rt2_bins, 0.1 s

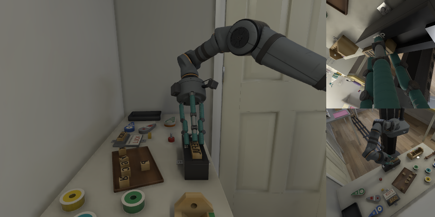R 503 -225 83, -12 63 -77, 13 -76 -64, 37. Base. Camera 459 311 320, 24 -94 -25, -97 -24 -4

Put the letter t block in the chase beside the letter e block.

0 128 128 130 128 128 128 165 128 128 128
